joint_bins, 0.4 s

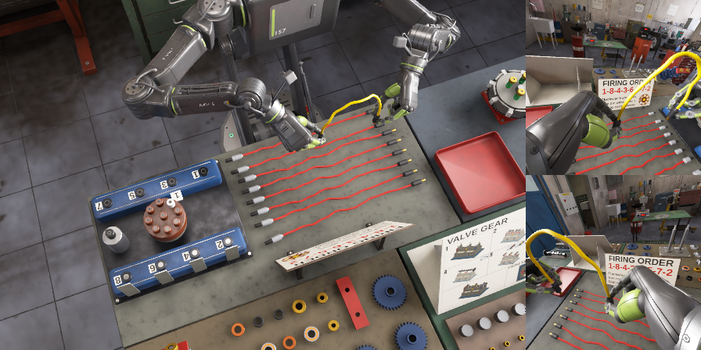R joints 86 58 -70 123 75 -54 84, 467 -85 283, 0 70 -71, 100 1 0, 3, tips 16 34 124, 16 59 126, 6 45 62, -10 43 56, -22 42 50. L joints 53 41 -28 124 65 -80 75, 467 87 278, 1 -71 -70, -100 -1 0, 2, tips 16 -36 123, 15 -61 125, 7 -45 63, -10 -43 56, -22 -42 51. Torso joints 442. Base. Camera 990 -445 1458, -37 14 -92, 36 93 0

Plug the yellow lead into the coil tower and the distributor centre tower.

128 128 128 129 127 127 130 1 128 128 128 128 128 128 128 128 128 128 128 128 128 128 128 127 129 128 128 128 128 128 1 128 127 128 129 129 128 128 128 128 128 128 128 128 128 128 128 128 128 128
